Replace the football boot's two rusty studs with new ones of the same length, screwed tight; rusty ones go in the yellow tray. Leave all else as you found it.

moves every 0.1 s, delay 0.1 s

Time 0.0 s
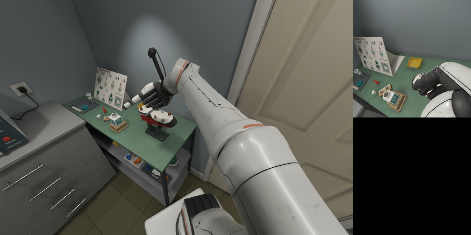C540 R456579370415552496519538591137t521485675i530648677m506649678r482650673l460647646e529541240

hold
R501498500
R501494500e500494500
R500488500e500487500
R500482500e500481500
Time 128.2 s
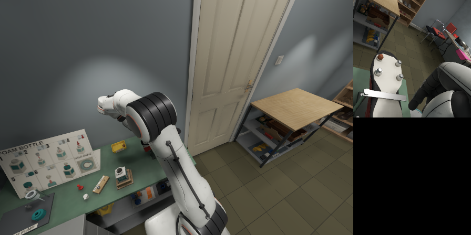C540 R455650378506600500599494511022t522537677i521597678m509562605r486557594l470556584e490546303

R501499499501453500500t500503500i500497500
R502503499501454500500t500505500i500494500
R502506499501455500500t500505500
R501509499500457501500t500505500i501494500
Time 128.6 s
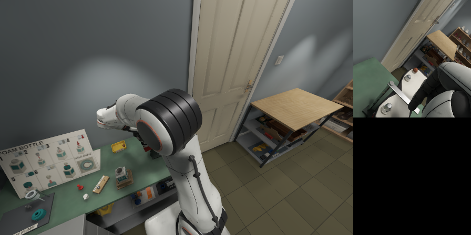C540 R455651379505600504569494572016t522540677i522593678m509562605r486557594l470556584e503538290

R501511499500459501500t500504500i501494500
R501510499499464501500t500504500i501494500m499500500
R501507500499471501500t499504500i500494500
R501503500500483501500t499505500i500494500
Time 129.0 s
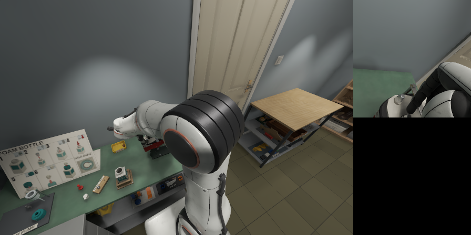C540 R455656379503600504518495598007t522545677i523586678m508562605r486557594l470556584e513535282

Rt500505500i500494500m501500500
R501500500500499500500t500501499i500498499
R501500500t500508498i501491497m501500499r500500498l500500499
Rt501515495i502484494m500499495r500500496l501500496
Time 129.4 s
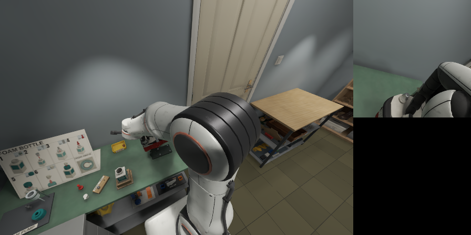C540 R455656379502600504508496600004t522547677i523582679m509562605r486557594l470556584e515535282

R501499499500502501500t502521493i504480492r500500496
R501499499501509501500m500500495r500500496l501501496
R500499499502519501500i503480493m500500495r500500496l501501496
R500499499502528500500r500500496
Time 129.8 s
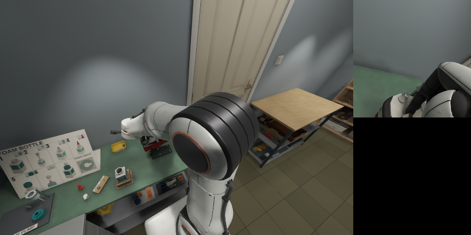C540 R455656379502600505518495598000t521550676i524581678m509562599r486557589l470556579e512535283

R500499499501533500500t504519494m500500496r500501496l500501497
R501499499500536500500m500500496r500501496l500501497
R501499499499538499500
R500499499499539499500t505520494m500500496r500501496l500501497
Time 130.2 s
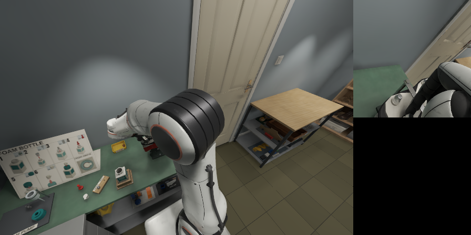C540 R455656379503600505563494577000t520549676i523580678m509562594r486557584l470558575e500539292

R500499499499541499500
R501499499500543500500t509520494i503481493m500501497r499502498l500501498
R500499500500544500500t512519494m500502498r499502499l500501499
R498499502500545500500
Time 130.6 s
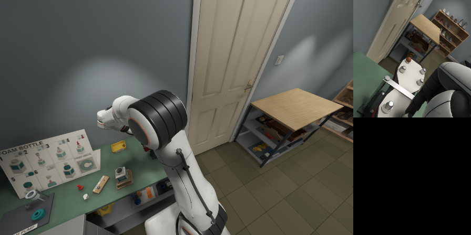C540 R455656378506600502597494525000t514553675i523578678m509563590r486559581l469559572e488547305

R498498504500547500500t514517495i503482493m500501499r500502499
R499498506500547500500t508514496
R501499507500547500500
R502499507501548501500
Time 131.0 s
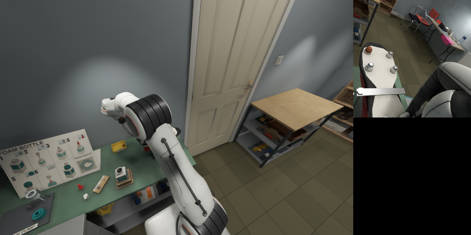C540 R454656377506600497590493457000t516557674i523577677m509564589r486561580l469560572e482558320

R503498506501546501500
R504498505500541501500
R505498505500534501500
R506497504501520501500t508505498i501491496m500500503r500499502l501499502
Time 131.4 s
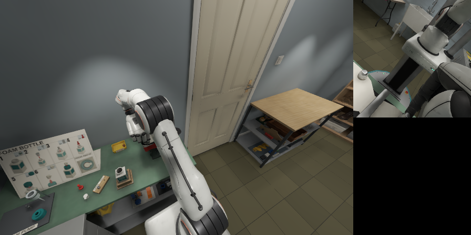C540 R453657377504600494545493411000t514557674i523577677m509564589r486561580l469560572e487562328

R506496503t508491502i500507500m500499506r500499505l501498504
R506492503t508481503i498518501m500496511r500497512l501497510
R506487503t508481502i498519501m499498512l500498506
R504486501500500501500t503487501
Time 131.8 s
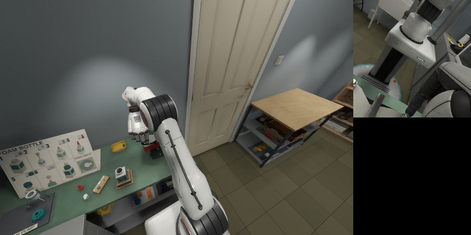C540 R454654378503600494534494406011t521543676i522589678m509561598r486558589l470556580e488561327

R502486500500498501500t500496500i499504500m500500503r500500503l500500502
R502491500500486500500m500501502
R501497499500472500500l501500502
R500500498500462500500t500501500l501500502
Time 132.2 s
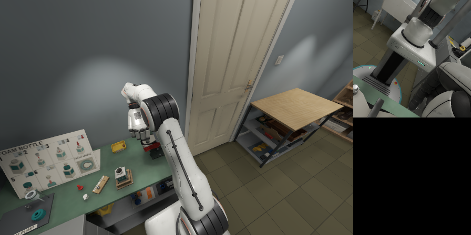C540 R454650378502600494547494412022t521536677i521597678m509562604r486557593l469556582e487560325

R501500498500457499500i500499500
R501499499500455499500l500499502
R501499499500454499500
R502499499501454499500
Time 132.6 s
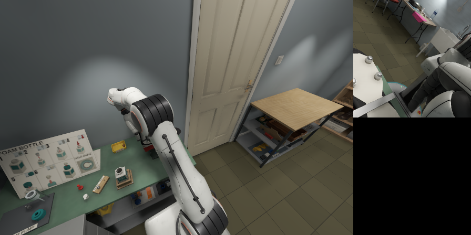C540 R454650378505600497590494457022t522536677i521597678m509562605r486557594l470555585e484554315

R502500499501454500500t500502500i500497500
R502502499501454500500t500505500i500495500
R502506500501454500500i500495500
R501509500501455500500t500504500i500494500
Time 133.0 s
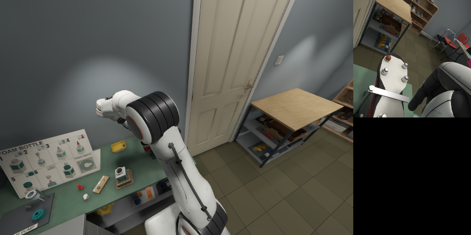C540 R455651378506600501597494524017t522540677i522593678m509562605r486557594l469555585e491544301

R501511499500457500500t499504500i500494500
R501509498501461500500i500494500
R502507499501466500500t500504500i501494500
R501504499501480501500t500504500i501494500
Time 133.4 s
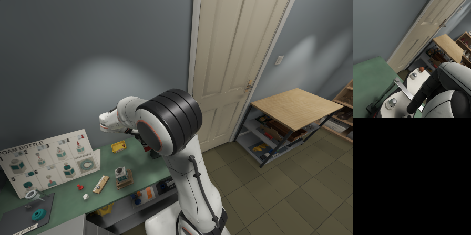C540 R455656379505600504566494575009t521544677i522586678m509562605r486557594l469555585e502538291

R501501499500493501500t500504500i500494500
Rt500504500i500494500
Rt501504499i501494498l501500499
R501500499501502500500t501511497i502487495m500500496r500500496l501501497
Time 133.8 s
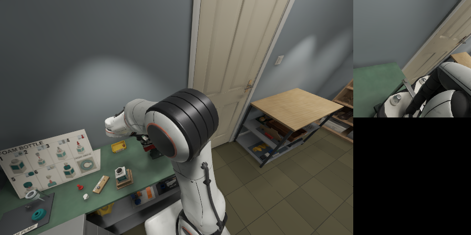C540 R455656379504600505557494582004t521547677i522582680m509562605r486557594l469555585e504538289

R501500499501514500500t502518494i504481492l501501496
R500500499500527500500t502519493i504480492m500500495r500500496l501501496
R499499500500536500500t502520493i503479492m500500496r500500496l501501496
R499499500500541500500t505519494m500500496r500500496
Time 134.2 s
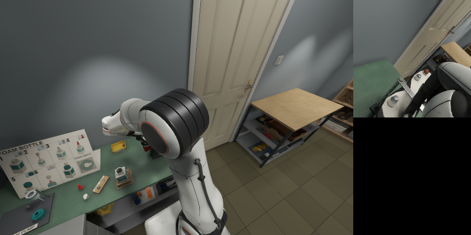C540 R455656378505600504577494564001t518549676i524581678m509562600r486557589l470556580e496541296

R499499500500545500500m500500496r500501496l500501497
R499499501500547500500t511518495m500500496r499501496l500501497
R497498504500547500500t508515495m500500496r499501496l500501497
R498498506500549500500m500500496r500501496l500501497
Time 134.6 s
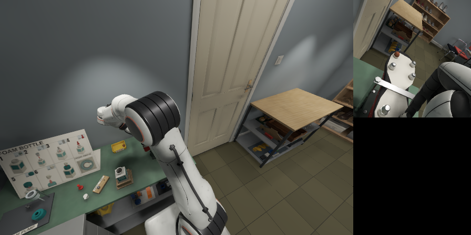C540 R455657377506600500600494502000t513555674i523576677m509563595r486558584l470558576e485551310

R499498506501549500500t509511497i503484494m500500496r500501497l500501497
R500498506501549500500m500501496r500502498l500501498
R501498507500549501500
R503498507500548501500r499502499
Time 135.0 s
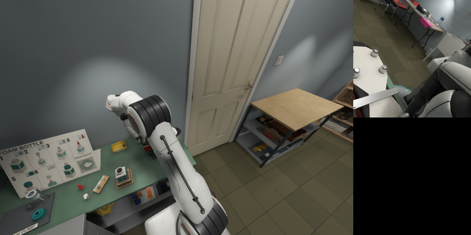C540 R454657377506600496575493435000t514558673i524576677m509564590r486560580l469559573e484560324

R504498506501542501500
R505498505501533501500t510509497
R505497504501520501500t510502499i501492496m500500503r500499502l501499502
R505496504t510488503i499508500m500495506r501496505l501498503
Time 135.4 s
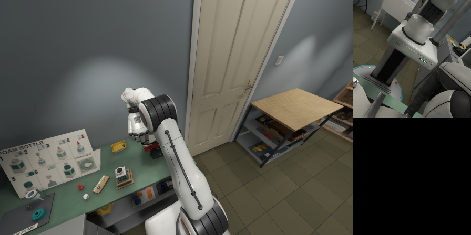C540 R453657377503600493529493404000t512559673i524576677m509564590r485561580l469559573e489562329

R505492504t509480504i498518501m500498513r500497511l501497510
R505487503t509479504i498519501r500498510
R503485501500500501500t506486502m500501507l500499506
R501485500t501495500i499504500m500500503r500500503l500500503
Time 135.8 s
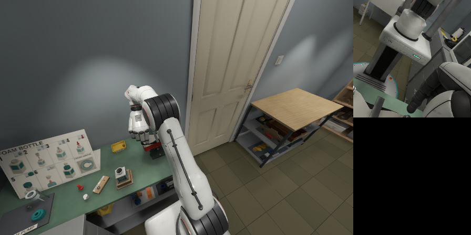C540 R454653378502600494526494404019t521538677i522595678m509562603r486557591l470556582e490560328

R501491500t499500500m499500502r500500502
R501497499l501499501
hold
hold
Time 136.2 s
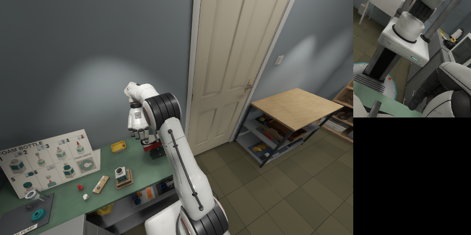C540 R454650378501600494526494404022t521536677i522597678m509561605r486557594l470555585e490560327

R501499500500486500500
R502499499500470500500
R500500498500459500500
R501499498500454499500
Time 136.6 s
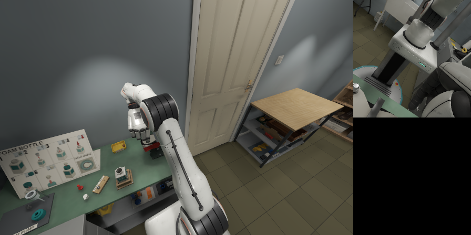C540 R454650378502600495553494415021t521537677i522597678m509561605r486557594l470555585e486559324

R501499499500451499500
R501499499501450499500
R501499499501451499500i500499500
R501498499501451499500
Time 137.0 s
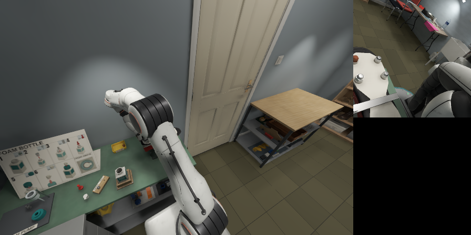C540 R455650378505600498596494471021t521537677i522597678m509561605r486557594l470555585e485552312

R502502499500450500500
R502506499500451500500t500504500i500498500
R501510499501451500500t500509500i501492500
R501510500501453500500t500513500i501488500
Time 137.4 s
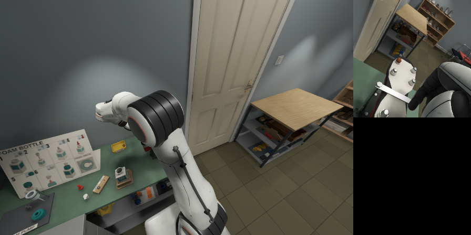C540 R455653379506600502590494543019t521539677i522595678m508561605r486557594l470555585e495542297

R501509499501458500500t500511500i501488500
R501507498501465501500t500504499i500496499
R502504498501479501500t501513495i502489495m500500497r500501497l500501497
Rt502524491i503479491m500500495r500500496l501500496
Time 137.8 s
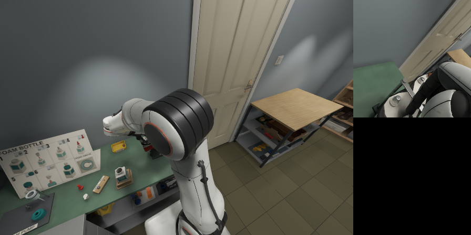C540 R454656379504600505553494585003t522549677i523584678m508562605r486557594l470555584e505537289

Rt502532487i504472488r500500496l501501496
R501500500500500500500m501500495r500500496l501501496
Rm501500496r500500496l501501496
Rt503531488m500500496r500501496
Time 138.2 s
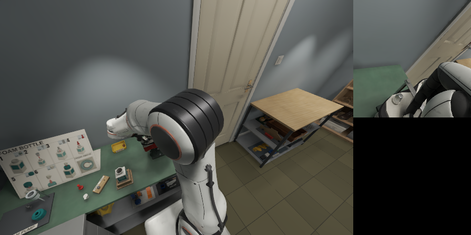C540 R454656379504600505551494586000t522551676i523582676m509562599r486557588l470556579e505537288

R502500500500502500500m500500496r500501496l500501497
R502500500500511500500m500500496r500501496l500501497
R502500500500522500500m500500496r499501496l500501497
R501500500500532500500m500500496l500501497
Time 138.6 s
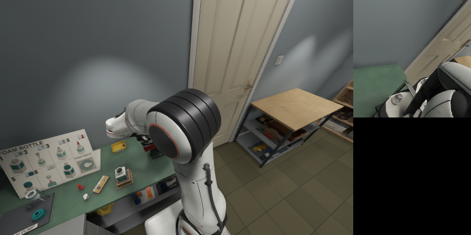C540 R454656379504600505560494580000t520551676i523581676m509562594r486558583l470558575e501539291

R502500500500537500500m500501496r499502498
R502500499500540500500t510532487l500501499
R502499498500542499500
R501499498500543499500t517532488m500501499r500502499
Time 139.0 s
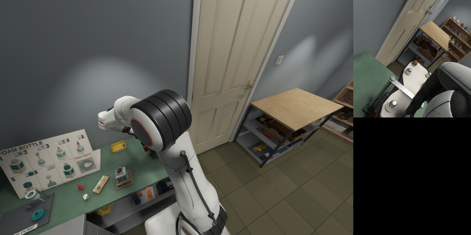C540 R455657379505600502593494537000t510551675i523579676m510563590r486559580l469559572e489546302

R500499499500544500500t520531488
R499499499500545500500
R499499503501544500500t513526490
R501499506501545500500t510526490i505474489
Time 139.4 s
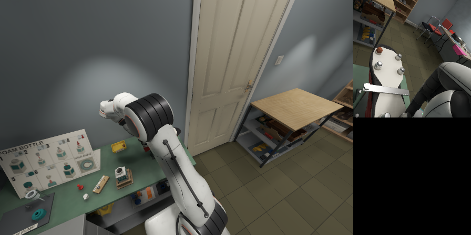C540 R454657377506600498596493472000t515558673i523578676m510564589r486561580l469559572e483556316

R502498506500544501500
R502498505500540501500
R503498505500534501500
R504499505500520501500t511514495i504477491
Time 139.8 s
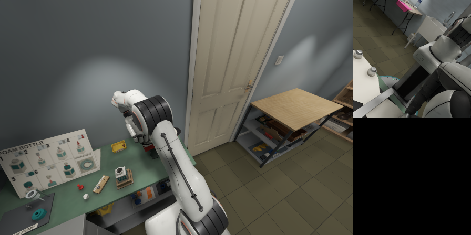C540 R454657377505600495560493421000t513566671i523577676m510564589r486561580l469559572e485562326

Rt510509498i504481493
Rt510505500i503483494
Rt510501501i502487495
Rt509498502i501489496
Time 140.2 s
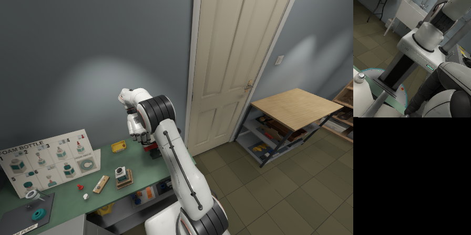C540 R454656377503600493550493414000t513569670i524578677m510564589r486561580l469559572e486562327

R503499504t509491503i500496498m499500503r500499502l501499502
R503498504t507478505i498508500m499499506r500496505l501499505
R503494504t506470506i497517501m500496512r500497511l502496508
R503489504t507470506i497517502m500498512r500498510l501497509
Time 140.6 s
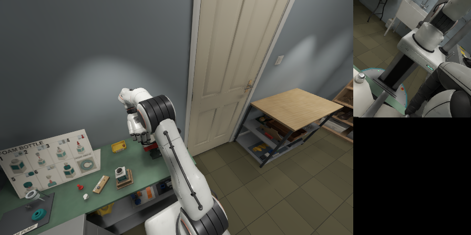C540 R453656377503600493550493414000t513560672i523582677m509563594r486558584l470558576e486561327

R503486502t509477503i499510501
R502486500t503493501m500500503r500500503
R502491500t502498500m500500502r500500502l500500502
R502497500t500501500
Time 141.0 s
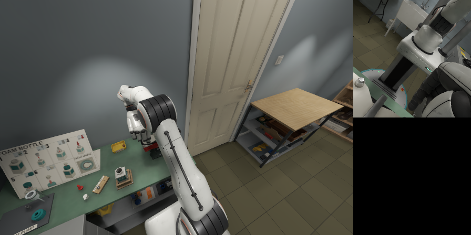C540 R454650378503600494551494414023t522534677i522596678m509561604r486557593l470555584e487560326

Rt499502500
Rt499502500
R501499499500498500500
R501499499500488500500
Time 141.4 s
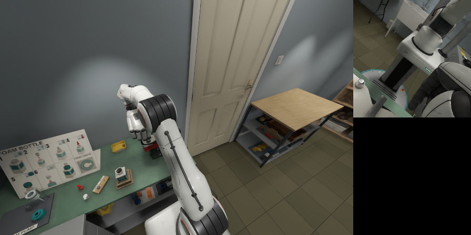C540 R454650378503600494552493415021t521536677i522596678m509561605r486557594l470555585e487560325

R501500499500477500500
R501503499501468500500
R501506499501464500500t500503500i499497500
R501509499500465500500t500509500i500491500
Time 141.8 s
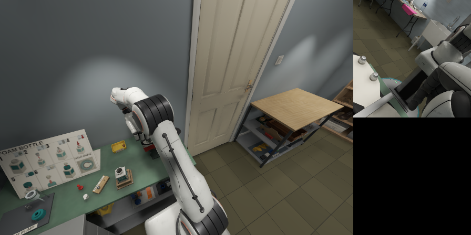C540 R454652378504600496583494444020t521537677i522596678m509561605r486557594l470555585e484557319

R501510499500471499500t500512500i501487500
R501509499501483499500t500512500i501489500
R501507499501494500500t501508498i501491498m500501499r500500499l500501499
Rt502518494i503482493m500500496r500500496l501501496
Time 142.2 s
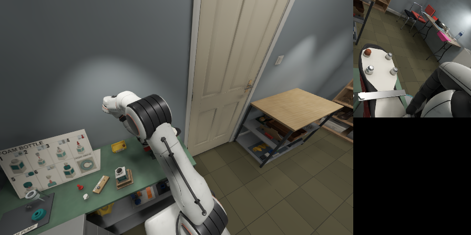C540 R454656378506600498595494469003t521549677i522583678m509562605r486557594l470555585e483555315

Rt503528489i505473488m500500495
Rt503530488i505471487m500500495r500500496l501501496
R502501500t503531488m500500495r500500496l501501496
Ri502470486m500500496r500500496
